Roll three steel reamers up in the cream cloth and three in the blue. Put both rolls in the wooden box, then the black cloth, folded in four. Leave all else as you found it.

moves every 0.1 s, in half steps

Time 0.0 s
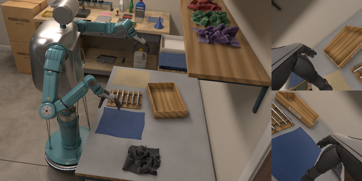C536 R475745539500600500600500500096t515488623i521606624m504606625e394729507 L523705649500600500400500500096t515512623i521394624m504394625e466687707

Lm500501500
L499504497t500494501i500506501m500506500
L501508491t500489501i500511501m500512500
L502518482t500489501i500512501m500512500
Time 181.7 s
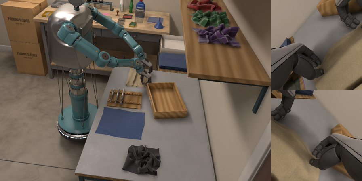C536 R540784663494600500600506492012t515533624i521559624m504561625e457714630 L545784705493600501403493521013t515468624i521441624m504438624e479710762

R500504500500500507500t500498501i500504501m500502501 L500502500501500506500t500501500i500496501m500498501
R497500501500500514500t500494501i500507501m500506501 L500500500505500515500t500505501i500493502m500495501
R497500501502500520500t500490500i500511501m500510500 L501498498505500519500t500509501i500489502m500491501
R497500501503500518500t500491500i500511501m500510500 L500498500503500518500t500509500i500489501m500491500
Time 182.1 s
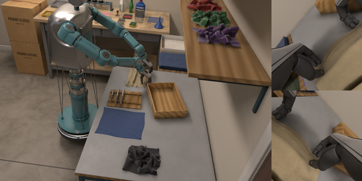C536 R539784663485599501599515492022t515528625i521564624m504565625e459711633 L544784705485599503403485521022t515472625i521437625m504434625e479708758

R497500501500500512500t500494500i500510501m500508501 L497500501503500511500i500489501m500492501
R494500501i501510501m500506501 L494502501i500490500m500495500
R493502500499500497500i501509501 L494502501500500496500i500491500m500496500
R494506499499500490500m500503500 L493504503499500490500i501492500m500497500
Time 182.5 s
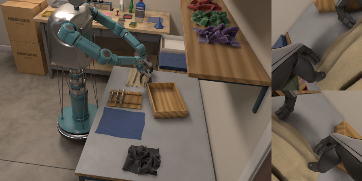C536 R538783663481598501598519492036t515522624i521572625m504574625e460711634 L543783705482598504404482521036t515478624i521428625m504426625e480708758

R494506499500500486500i500505501 L493506503497500486500i501494501
R494508499499500483500 L496506502496500483500t500499500e497506528
R496508500499500483500m500499500 L497508501496500483500t501494499i500502500m500502500
R497508501500500486500m500498500 L497508501497500486500t501488498i499507499m500504499
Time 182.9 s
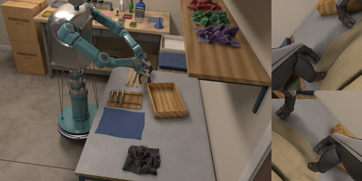C536 R537784663494600500600506493038t515521624i521574626m504575625e456715627 L543784705494600502403494521037t515477624i521425625m504425625e479709764

R498508499498500487500m500497500 L497506501497500489500t501486497i499510499m500505499
R498506499498500492500i500502500 L497504501498500492500
Rm500499500 Lt500498500i500503500m500502500
L500502500498500499500t499514503i501493501m500498501
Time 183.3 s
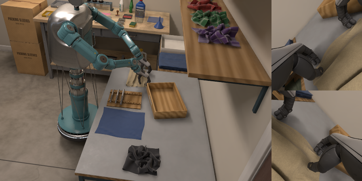C536 R537784664500600500600500493037t515522624i521576626m504572625e454716625 L542784705500600500402500522017t516464621i521434624m504430624e478711766

Ri500498500 Li501491501
R500506500501500498500i500497500 Li501491502
Rt500499500i500497500 Lt500507501i500496501
Ri500498500 Lt500506500i500500501
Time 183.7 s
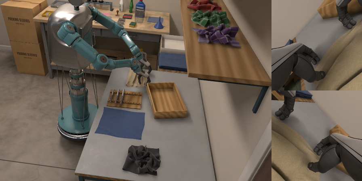C536 R537784664500600500600500493036t515522624i521573626m504572625e454717625 L542784705500600500402500522035t515477624i521426626m504428625e478711767

Lt500505500
Li500501500
Lt500500501
Lt500498500
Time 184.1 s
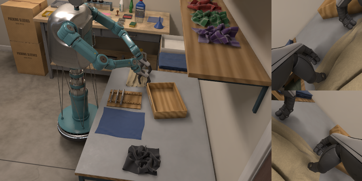C536 R537784664500600500600500493036t515522624i521572626m504572625e454717625 L542784705500600499402501522039t515481624i521427626m504428625e478711767

Li500500499
Lt500498500i500501499
Lt500498500
Rt500501500i500497500m500498500 Lt500498500i500501500m500502500
R497504498t500507500i500494500m500492500 Lt500493500i500507500m500507500
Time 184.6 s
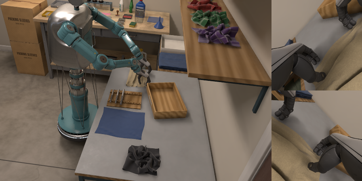C536 R537784664500600500600500493034t515522624i521571626m504571625e454717625 L542784705500600500402500522036t515479624i521428625m504429625e478711767

R495504497499502502500t500510500m500490500 L499504502502500501500t500494500i500505500m500504500
R495506497t500504500i500494500m500495500 L498504503t501494499i500502500m500501500
R494506499t500504500i500494500m500496500 L496504502501500503500t501489498i499504499m500502499
R494506499501500503500t500501500i500498500m500499500 L496504502t501485496i499508498m500505498
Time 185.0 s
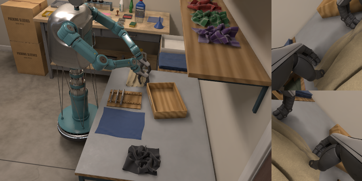C536 R536784663500600500600500492019t515529624i521564626m504563625e453717624 L541784706498600500402498522020t516469623i521434625m504433625e478711767

R492506497t501507498i500495498m500497499 L494504501t501487497
R491506499t501513496i500491497m500495498 L494502501t501492498i500506499m500504500
Rt501514496i499490497m500494498 L494502501501500503500i500504499m500503500
Lt500497499i500504499m500503500
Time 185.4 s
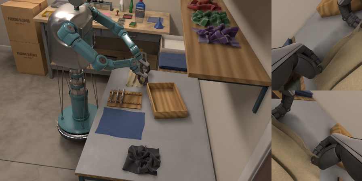C536 R534784663499600500600501492001t516541621i521556623m504558623e453717624 L540785706497600501402497522003t516459621i520442623m504439623e477711768

Lt500497500m500503500
Rt500503499m500499500 Lt500497499i500503500
Rt500500501i500499500 Lt500496499i500503500m500502500
Rt500498501i501500501m500500501 Lt500497499m500502500
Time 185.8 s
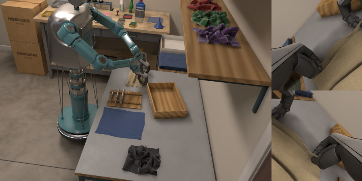C536 R534784663499600500600501492001t515540622i520556623m504557624e453717624 L540784706497600501402497522001t516458621i521443623m504441624e478711767

Rt500497501i501501501 Lt500499500i500502500
Rt500497501 Lt499501501i500501500m500501500
Rt500497502i500502501 Lt499503502i500499501m500500501
Rt500497501 Lt499504502
Rt500497501i500502501 Li500498501
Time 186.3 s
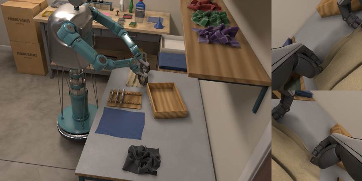C536 R535784663499600500600501492004t515538623i521557624m504557624e453717624 L540784706497600500402497522004t516461623i520443624m504442624e478711768

Rm500500501 Lt500502501
Lt500502501
Rt500497501
Rt500498501
Rt500499500 Lt500501500
R497504501t500504499i500497499m500498499 Lt500496499i500502500m500502500
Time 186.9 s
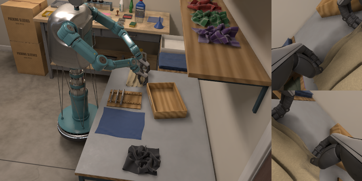C536 R535784663499600500600501492006t515536623i521558625m504557625e453717624 L540784706497600500402497522005t515462624i520443624m504442625e478711768

Rt501510497i500494498m500496498 L499502502t501491497i500505499m500504499
Rt501513496i499491497m500495498 Lt501488496i500507498m500505499
Lt501489496i500507497
R498502499
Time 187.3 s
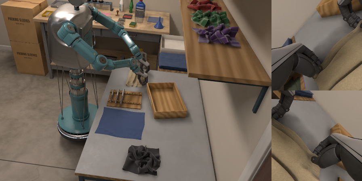C536 R534784664499600500600501492000t515541622i521555624m504554624e453717623 L540784706497600501402497522000t516458622i521445624m504445624e478711768

L498502499i500507498m501503499
R498502499t502510497m500497499
Ri500492498
R498502499 Lt500490496i499507497m500504498
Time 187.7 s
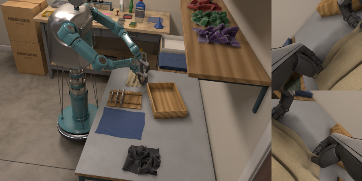C536 R534784663499600500600501492000t515541623i521555625m504553624e453717623 L540784706497600501402497522000t516458623i521445624m505445625e478711768

Ri500491497m500496499
Rt502511496
hold
Ri499491497m501496498
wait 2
Rt501512496
R499502502 L499500502
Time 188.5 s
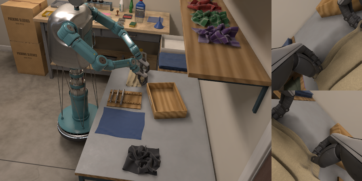C536 R534784663499600500600501492000t515541623i521555625m505552624e453717623 L540784706497600501402497522000t516458622i521445624m504445624e477711768

R499498502 L499498502
R497494501499500502500m500496498 L502494501
R497490501i499490496e505490491 L503488499
R497486501501500503500 L503486499
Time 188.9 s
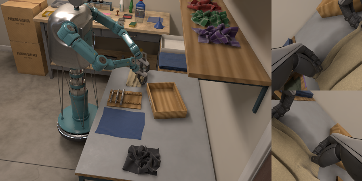C536 R533783664498600500600502492000t515541623i521555625m504552624e453717622 L540783706497600501402497522000t516458622i521445624m504445624e478711769

R497484501 L503484499
R496482502 L500482500502500501500
R492484502501500503500 L496482502
R490482501 L494480501501500503500
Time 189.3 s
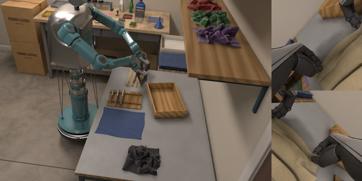C536 R532780664496600500600504492000t515541623i521555625m504552624e453715620 L540779706497600501402496522000t516458622i521445624m504445624e478709770

R488480500 L492478502
R487480502501500503500 L490476501501500503500e506484513
R485480502 L487474502501500503500
R485480502500500504500 L487476502501500503500
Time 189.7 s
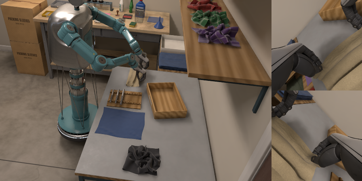C536 R529775664495600501600505492000t515541623i521555625m504552624e453715617 L537774707495600502403494522000t516458622i521445624m504445624e480706773

R486482503 L487478502501500503500
R491484504 L490482501
R493488500 L494488501
R496492500 L497492501501500503500
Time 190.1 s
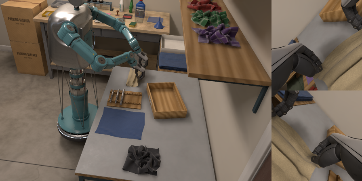C536 R527772665494600500599506492000t515541623i521555625m504552624e453714616 L535770707494600502403493521000t516458622i521445624m504445624e480705775

hold
R500500500 L498500499
hold
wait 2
R494498501 L494496501499500497500
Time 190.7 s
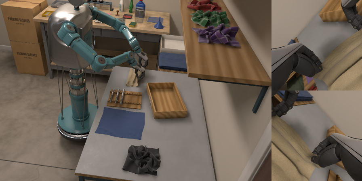C536 R527772665493600500599507492000t515541623i521555625m504552624e452714615 L535770707493600502403492522000t516458622i521445624m504445624e480705775

R489494503499500497500 L487492502
R480488502499500494500 L479488503499500494500
R472486504500500493500 L471484505497500493500
R467486503500500493500 L465480507498500492500
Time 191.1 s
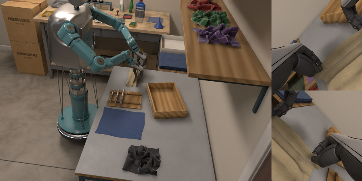C536 R523769665497600500600503492000t515541623i521555625m504552624e450715612 L531768707497600501402496522000t516458622i521445624m504445624e479705779

R465486507500500493500 L464480506498500492500
R466488505500500493500 L462486505498500492500
R466492505500500493500 L462492505500500493500e492500521
R469496504500500493500 L464496506499500494500
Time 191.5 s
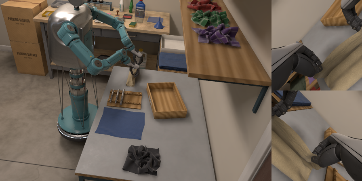C536 R516767666503600500600497492000t515541623i521555625m504552624e446717608 L523764708503600499402503522000t516458622i521445624m504445624e477706784

R469502504500500493500 L466500505499500494500
R469504504499500494500 L468506506499500494500
R469506504499500494500e487506490 L468506506499500494500
R469506504500500493500 L466506505500500493500
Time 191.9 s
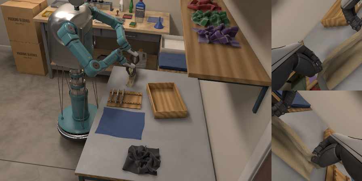C536 R509767667508600499599492492000t515541623i521555625m504552624e443719606 L516765710507600498403508522000t516458622i521445624m504447624e474708788

R471506505500500493500 L466508505500500493500
R472510504499500494500 L469510504499500494500
R476510504500500493500 L472512504499500494500
R479512503498500492500 L475514503498500492500
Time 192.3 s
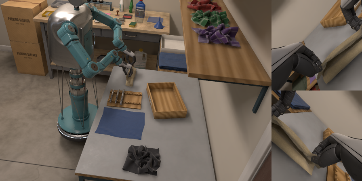C536 R504769668513599499599487492000t515541623i521555625m504552624e439721605 L510767710512599497403513521000t516458622i521445624m504447623e471711790

R477516502498500492500 L475518503499500490500e487514506
R479518503499500490500 L476522504497500489500e487514506
R482522503500500488500 L478526505496500491500
R485522502499500490500 L481526505498500492500
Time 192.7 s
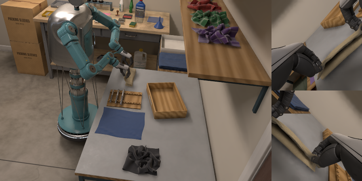C536 R500773669521598498598479492000t515541623i521555625m504552624e435724604 L505771711520598495404520521000t516458622i521445624m504447623e468714791

R487520502500500493500 L483524501500500493500
R490518501499500494500 L488522500500500493500
R493516500499500494500 L490520501499500494500
R492514502500500496500 L492518502498500496500
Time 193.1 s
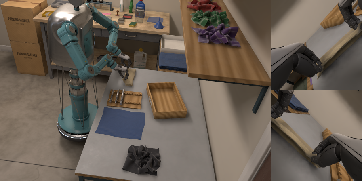C536 R498776669525597498596474492000t515541623i521555625m504552624e432727605 L502776712525597495406525521000t516458622i521445624m504448623e465718791

R493514503500500496500 L492516502499500497500
R496510500 L494512501499500497500
R497508501 L498508499
L500506500
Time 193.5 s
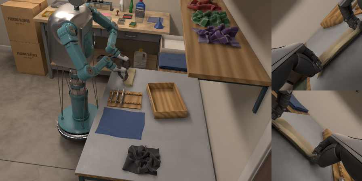C536 R497779669527596498596472492000t515541623i521555625m504552624e430728605 L501778712526596494406527521000t516458622i521445624m504448623e464720791

L500502500
hold
hold
R498502499 L497500501
R496502500 L494502501
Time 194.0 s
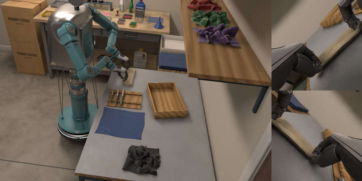C536 R497779669527596498596473492000t515541623i521555625m504552624e430728605 L501779712526596494406527521000t516458622i521445624m504448623e464720791

R492504502 L492506502
R490504501e499498497 L492506502
R489506503 L490506501
R490504501 L490506501
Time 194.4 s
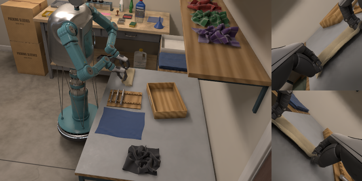C536 R495780669527596498596472492000t515541623i521555625m504552624e430728605 L499780712526596494406527521000t516458622i521445624m504448623e463720791

R490504501 L490506501
R493502500 L492504502
R496502502
hold
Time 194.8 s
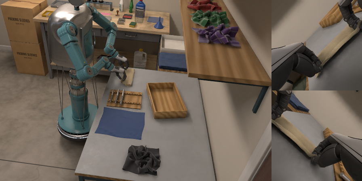C536 R493781669527596498596473492000t515541623i521555625m504552624e429728605 L498781712526596494406527521000t516458622i521445624m504448623e462721791

hold
hold
hold
hold
